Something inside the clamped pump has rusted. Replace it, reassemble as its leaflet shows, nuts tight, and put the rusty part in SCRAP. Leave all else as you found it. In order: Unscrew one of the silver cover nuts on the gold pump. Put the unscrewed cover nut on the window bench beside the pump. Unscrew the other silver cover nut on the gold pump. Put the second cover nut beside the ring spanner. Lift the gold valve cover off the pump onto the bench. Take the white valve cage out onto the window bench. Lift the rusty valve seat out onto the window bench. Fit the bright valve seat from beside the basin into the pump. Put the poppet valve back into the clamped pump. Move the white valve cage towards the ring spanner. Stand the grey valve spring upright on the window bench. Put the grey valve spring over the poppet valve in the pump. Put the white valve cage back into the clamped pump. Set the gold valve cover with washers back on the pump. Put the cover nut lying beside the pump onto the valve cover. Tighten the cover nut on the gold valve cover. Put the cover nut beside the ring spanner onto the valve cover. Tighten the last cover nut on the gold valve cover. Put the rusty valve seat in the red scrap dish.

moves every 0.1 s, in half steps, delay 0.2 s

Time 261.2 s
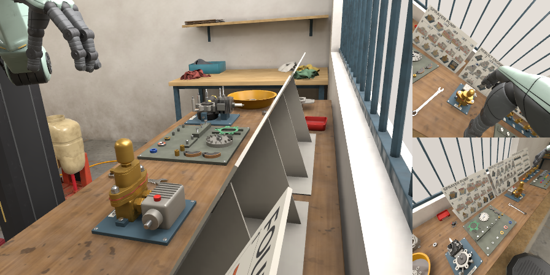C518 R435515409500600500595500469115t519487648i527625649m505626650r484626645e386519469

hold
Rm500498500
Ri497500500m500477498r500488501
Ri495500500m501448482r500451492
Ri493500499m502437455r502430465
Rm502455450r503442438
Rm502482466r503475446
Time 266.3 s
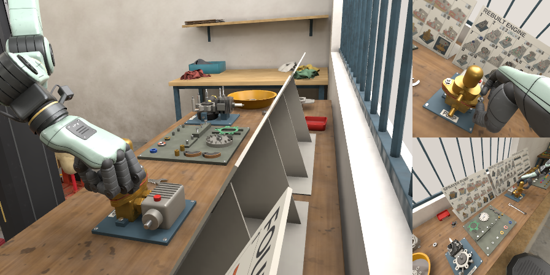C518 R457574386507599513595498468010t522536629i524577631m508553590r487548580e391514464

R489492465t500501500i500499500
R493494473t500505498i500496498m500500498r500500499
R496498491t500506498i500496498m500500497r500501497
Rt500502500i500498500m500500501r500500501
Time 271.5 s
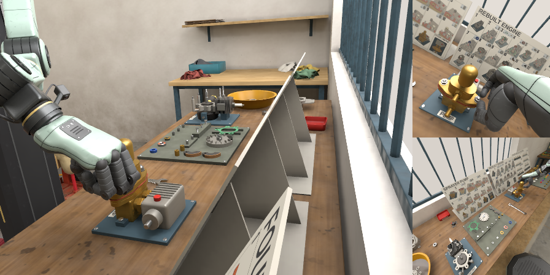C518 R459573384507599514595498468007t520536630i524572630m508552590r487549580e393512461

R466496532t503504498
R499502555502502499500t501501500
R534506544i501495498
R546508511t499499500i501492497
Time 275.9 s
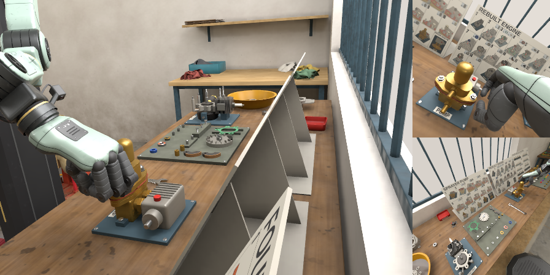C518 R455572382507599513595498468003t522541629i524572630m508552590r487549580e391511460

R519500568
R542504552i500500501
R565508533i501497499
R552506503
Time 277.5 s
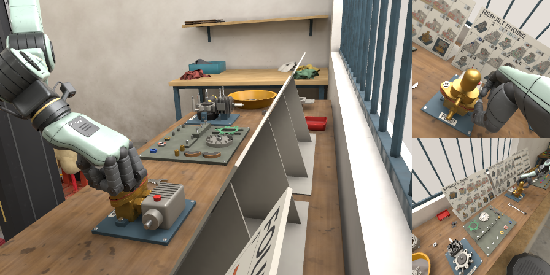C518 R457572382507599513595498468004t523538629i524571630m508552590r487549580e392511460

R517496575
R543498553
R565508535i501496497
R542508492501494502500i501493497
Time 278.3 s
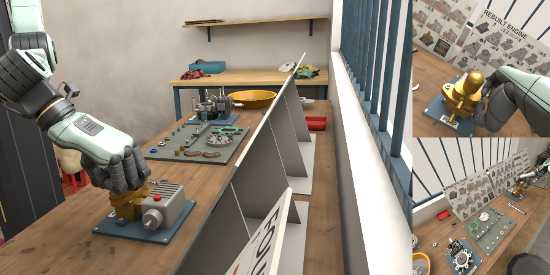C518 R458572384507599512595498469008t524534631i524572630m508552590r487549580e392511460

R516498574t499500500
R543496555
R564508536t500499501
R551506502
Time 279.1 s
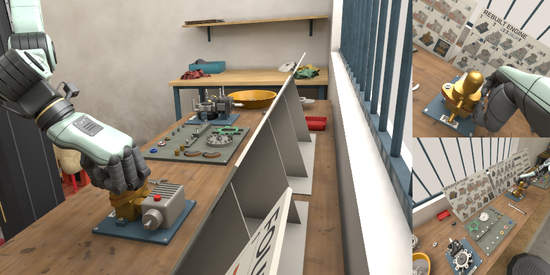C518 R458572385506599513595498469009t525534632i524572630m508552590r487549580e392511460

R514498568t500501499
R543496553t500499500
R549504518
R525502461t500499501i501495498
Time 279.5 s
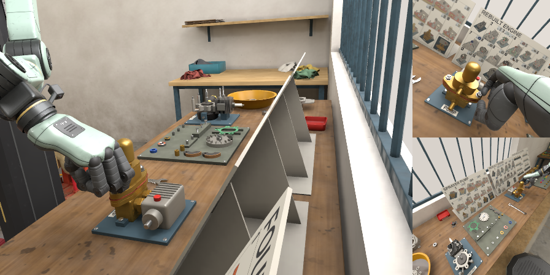C518 R456572390507599513595497468004t522541628i523577632m508552590r487549580e390518468

R491502430t504504499
R463500450t500505498i500499500
R460500498t499507498i500501501
R482500549t500502500
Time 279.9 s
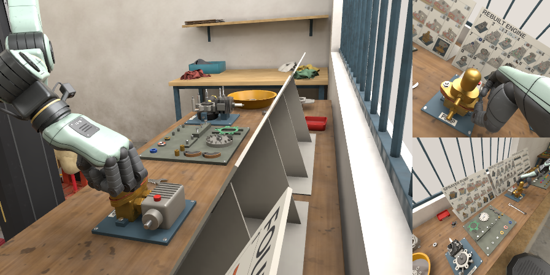C518 R457572382507599513595497468005t523538630i524572630m508552590r487549580e392510459

R514496572t499500500
R541500550
R546506506i501493497
R525504461i501494497
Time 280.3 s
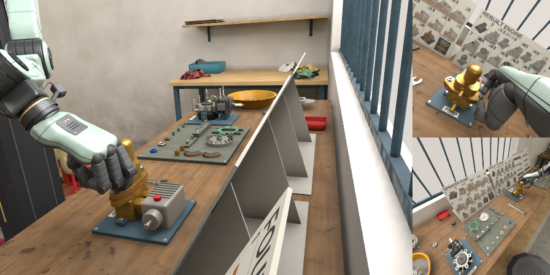C518 R456572391507599512595497468005t522541629i523578633m508552590r487549580e390518468

R490500432t503505499
R463498451t500506498i500500501
R457500492t498508497i500501501
R480502545t500501499
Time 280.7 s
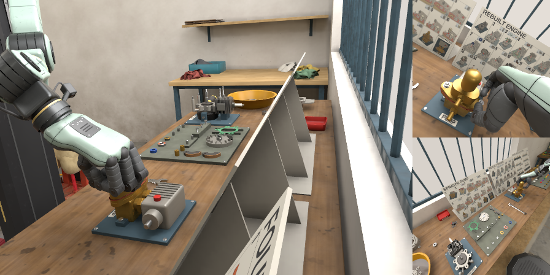C518 R457572382507599513595497468005t523538630i524571630m508552590r487549580e392510459

R516496572t499499500
R543500553
R546506511i501493497
R523504462i501494497
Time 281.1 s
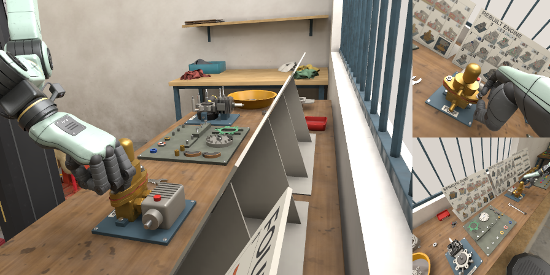C518 R456572390507599512595497468005t522541628i523577632m508552590r487549580e390518468

R492502431t503505499
R464498452t500506498i500500501
R459498496t499507498i500501501
R481502547t500501500
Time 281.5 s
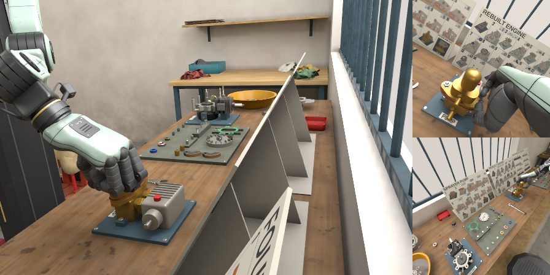C518 R457572382507599513595497468005t523538630i524571630m508552590r487549580e392511460

R516498572
R543502553t499499500
R546506511i501493497
R523502462i501494498
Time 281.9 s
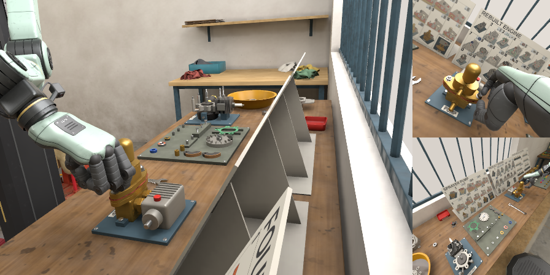C518 R456572390507599512595497468005t523541629i523577632m508552590r487549580e390518468

R492500431t502506498
R466500452t500506498i500499500
R457500497t500506498i500501500
R479500548t500501499
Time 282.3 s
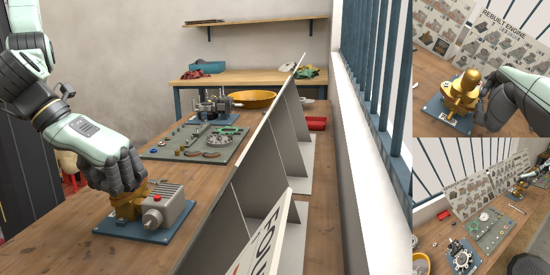C518 R457572382507599513595497468004t522538629i524571630m508552590r487549580e392510459

R515496574t500499500
R542500552
R546508506i501493498
R525504463
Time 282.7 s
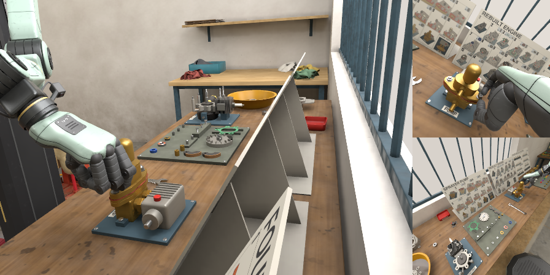C518 R456572390507599512595497468005t523541628i523577632m508552590r487549580e390518468

R493500433
R464498452t499506498
R457498492t496509497i500501500
R480502545t499502499
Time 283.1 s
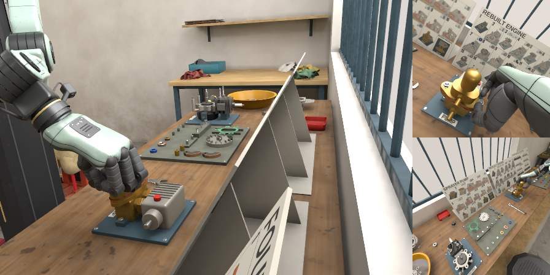C518 R457572383507599513595497468006t524537630i524572631m508552590r487549580e392511459

R516498572
R543500553t500499501
R553506521i501492497
R525500463i501495498
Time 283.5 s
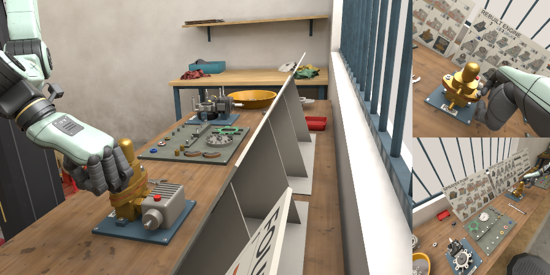C518 R456572390508599513595497468005t522541628i523577632m508552590r487549580e390518468

R496502430
R488500442t501506497
Rt496510496i500500501
R503502497t499503499
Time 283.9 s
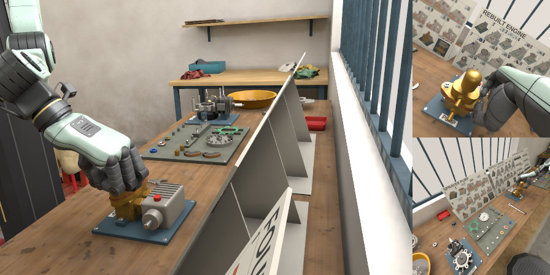C518 R458572382507599513595497468006t524536630i524572630m508552590r487549580e393509458

Rt499500500
R499496503
hold
R498500496
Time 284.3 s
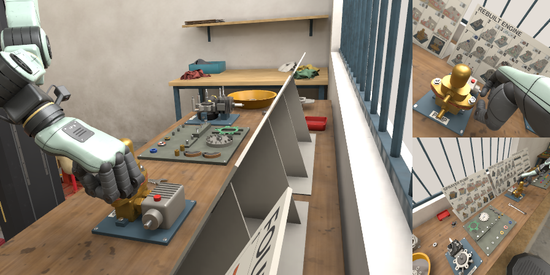C518 R459572381507599513595497469002t522541628i524572631m508552590r487549580e393509458

R498500496
hold
hold
R475500508
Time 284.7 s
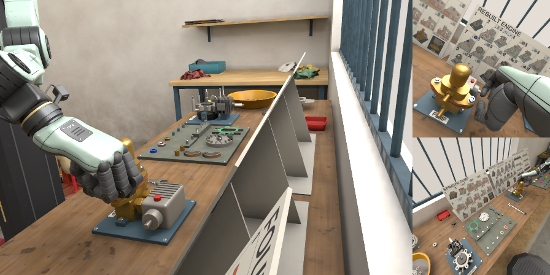C518 R458572380507599513595497468002t522541628i524572631m508552590r487549580e393509458

R457500521
R478502551
R515500570
R544502551i500500499
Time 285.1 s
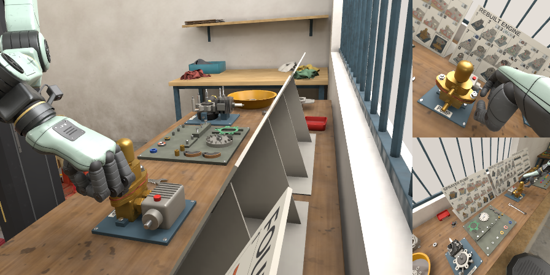C518 R452572384507599512595497468002t522541628i524572631m508552590r487549580e389515464

R565508533i501497498
R551506502i500500499
R519502479
R475494474
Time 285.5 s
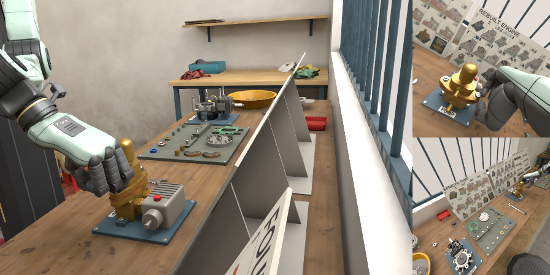C518 R458573386508599514594497467004t521539629i524571630m508552590r487549580e392514464

R453498496t503506498
R468502531t502503499
R504502561t501500500
R542502552t499499500i500499500
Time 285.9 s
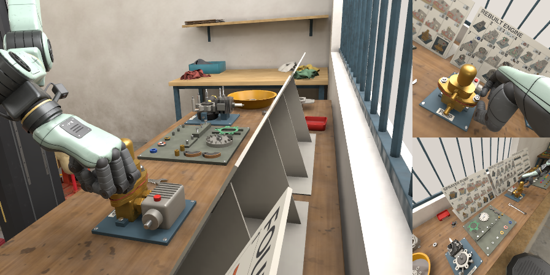C518 R453572384507599512595497469002t522541628i524572630m508552590r487549580e389515464

R563506534i501495498
R549504502
R517502473
R481494467t502505499i500501501
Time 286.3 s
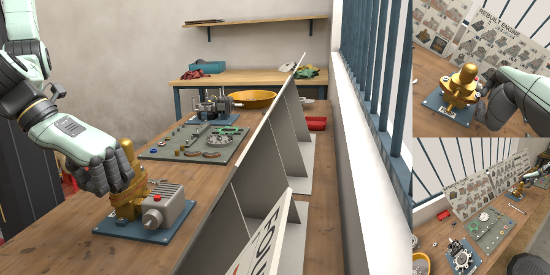C518 R458573386508599514594497467004t521538629i524571630m508552590r487549580e392514464

R465500485t502505499
R475506502
R498500516500502500500
R514496527t500499500
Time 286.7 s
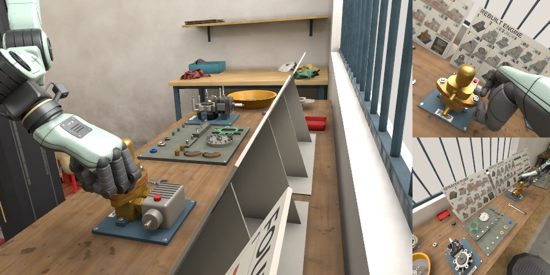C518 R455573382507599513595497469002t522541629i524572631m508552590r487549580e391512461

R516498528t500499500
R512500512
R505500496
R502500495
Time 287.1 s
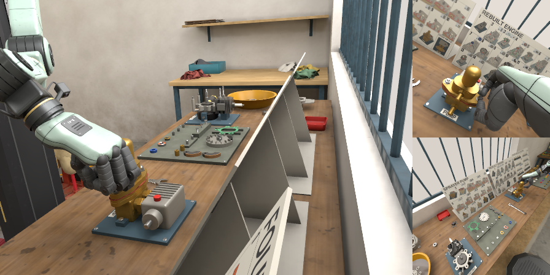C518 R457572387507599512595498468003t522540629i524573631m508552590r487549580e391515465

R503500501500498500500
hold
hold
hold
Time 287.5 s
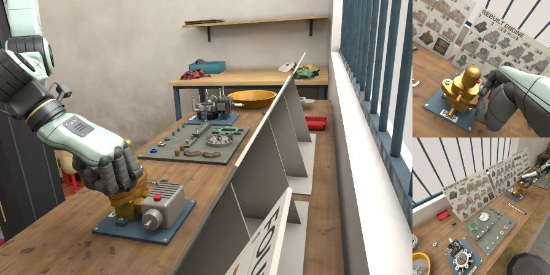C518 R457572387507599513595498468003t522540629i524572631m508552590r487549580e391514464

hold
hold
R503500501
hold
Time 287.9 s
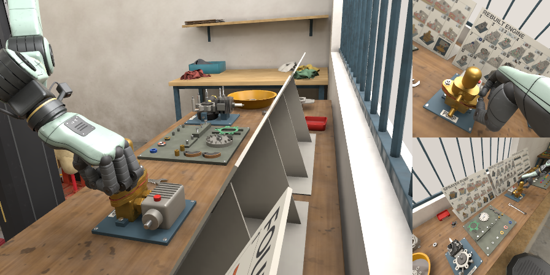C518 R457572386507599513595498468003t522540629i524572631m508552590r487549580e391514464

hold
Rt500501500
hold
hold
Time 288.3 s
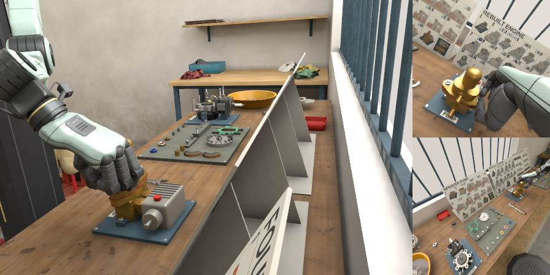C518 R457572387507599513595498468004t522540629i524572631m508552590r487549580e391514464

Ri500496500
Ri500495500
Ri500495500
Ri500499499
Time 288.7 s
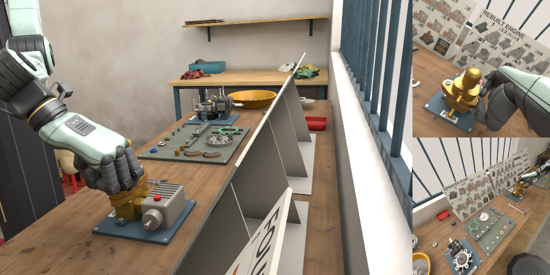C518 R457572387507599513595498468002t522540629i524570631m508552590r487549580e391514464

Rt500503498i500498498m500500499r500500499
Rt501506497i501496497m500499496r500500496
Rt501507497i501495497
Rt501506498m500500496r500500496
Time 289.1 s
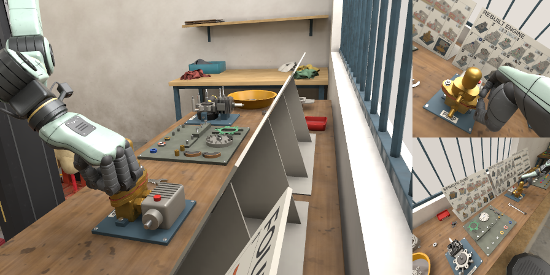C518 R457572387507599513595498468000t522541628i524568630m508552588r487549578e391514464

Ri501495498m500500496r500500497
Rm500500496r500500497
Rm500500496r500501497
Rm500500496r500501497
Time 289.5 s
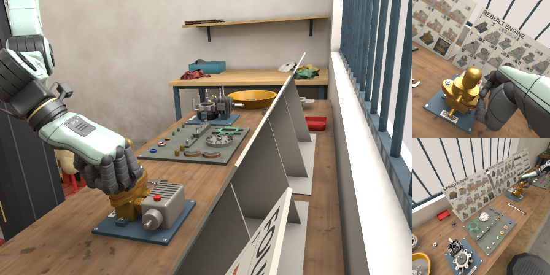C518 R457572387507599513595498468000t522541628i525568631m508552583r487549573e391514464

hold
Rm500500497r500501497
R501498502500498500500
R501496502500490500500m500501498r500501498
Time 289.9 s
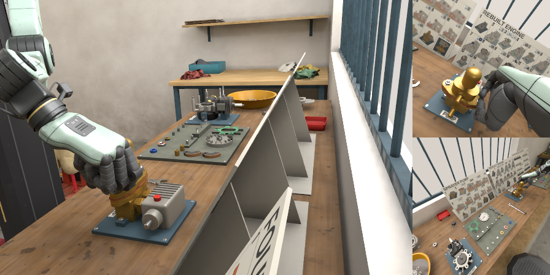C518 R457572387507599513595498468000t522541628i525568631m508552579r487550570e391514464

R502496499500484500500
R502496499500482500500
R501498502500484500500m500501499r500501499
R501498502500488500500
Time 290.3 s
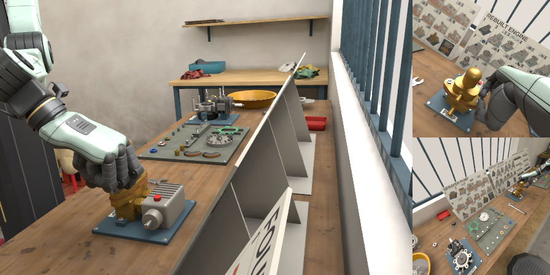C518 R457572387506599513598497478000t522541628i525568631m508553577r487551568e392511461

R500498500500492500500
hold
hold
hold
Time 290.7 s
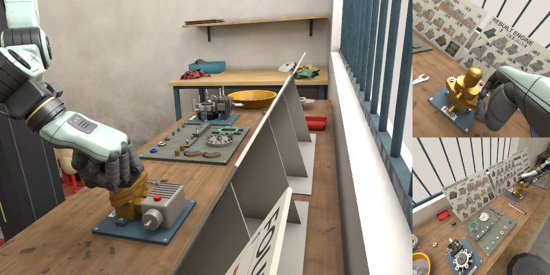C518 R457571387505599513599497485000t522541628i525568631m508554576r486552567e393509458

R500498500
hold
hold
R501498502
hold
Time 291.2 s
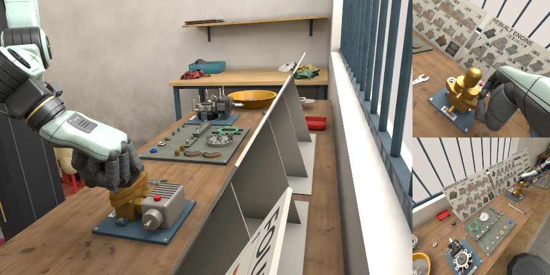C518 R457571387505599513599497485000t522541628i525568631m508554576r486552567e393509458

R500498500
R500496500
R500490500
R498484501
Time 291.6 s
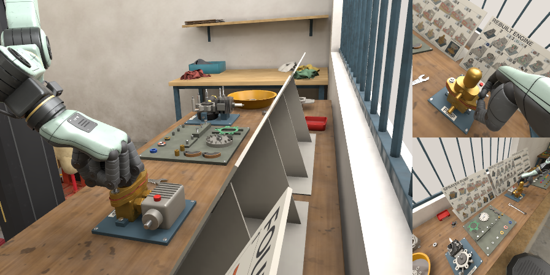C518 R458570387505599513599497485000t522541629i525568631m508554576r486552567e393509459

R496478500
R488484498
R473498494500504500500
R452514490503510501500
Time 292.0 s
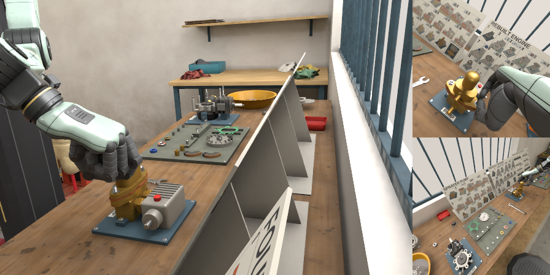C518 R456567386505599513599497485000t522541629i525568631m508554576r486552567e392510459

R428528485503514501500
R417538484500516500500
R419546483500516500500
R434554487500512500500
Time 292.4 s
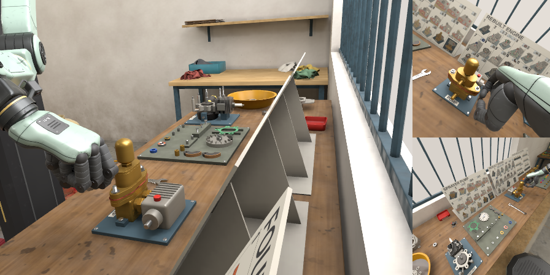C518 R442572383506599513597498475000t522541629i525568631m508554576r486552567e385514461

R459558491498508501500
R481556495
R493550499
R500540500
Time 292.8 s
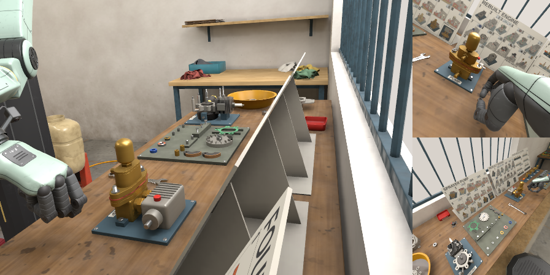C518 R432585381507599513595497469000t522541629i525568631m508554576r486552567e380515462

R500528500
R500520500
R501516502
R501512502
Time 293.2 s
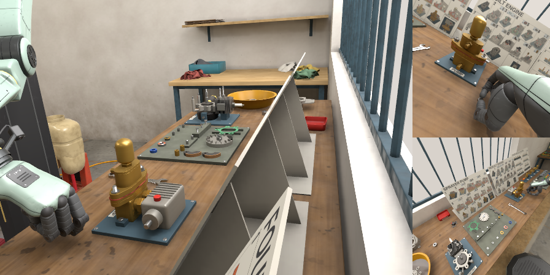C518 R432592381507599513595498469000t522541629i525568631m508554576r486552567e381513460

R500506500
hold
hold
hold
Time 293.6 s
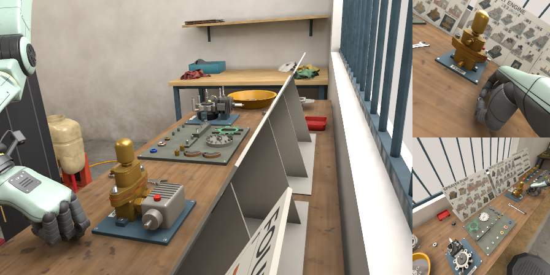C518 R432593381507599512595498469000t522541628i525568631m508554576r486552567e381513459

hold
R501500502
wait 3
Rt500503499i500497499
Rt500501500i500499500
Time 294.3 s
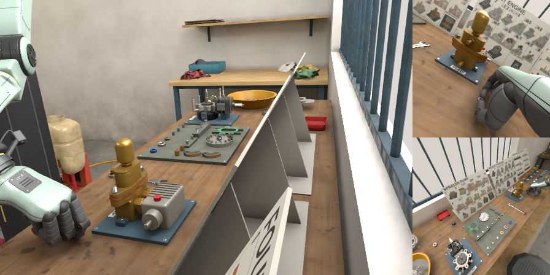C518 R432593381507599512595498469000t522541628i525568631m508554576r486552567e381513460

Rt500499500i500501500
hold
Rt500498500i500502500
Rt500497500i500504500m500499502r500499502
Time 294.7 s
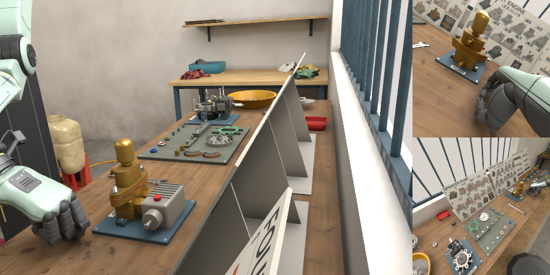C518 R432593381507599512595498469001t522541629i525569631m508554576r486552567e381513460

Rt500494500i499507500m500499507r500498506
Rt500496500r500499506
Rt500499500m500500507r500499507
Rm500500507r500499506
Rr500498505
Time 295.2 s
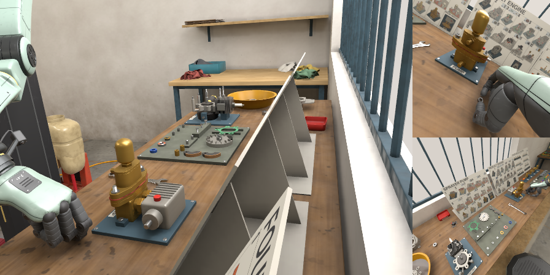C518 R432593381507599512595498469009t522536629i524576631m508553583r487550573e381513460

Rr500499503
Rm500500501
hold
Rm500500501
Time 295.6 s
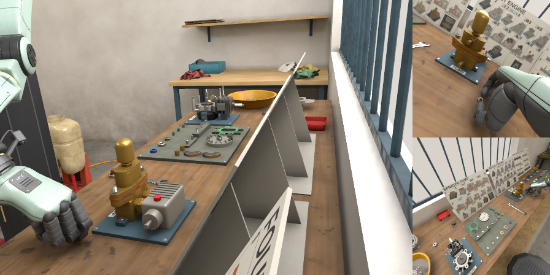C518 R432593381507599512595498469008t522537628i524576631m508552589r487548579e381513460

hold
R501492502
R501474502
R500452500
R500426500
R500408500
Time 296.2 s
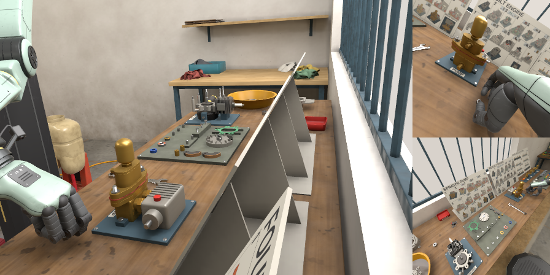C518 R432588381507599512595497469009t522537628i524576631m508552590r487548579e380515462

R500400500
R500398500
R502398499
R502398499
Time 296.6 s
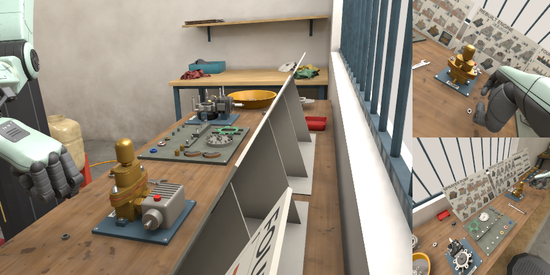C518 R432566382507599512595497468009t522537628i524576631m508552590r487548579e380516464

R505398502500502500500
R516410513495504504500
R532434528486508508500
R543460538480510513500
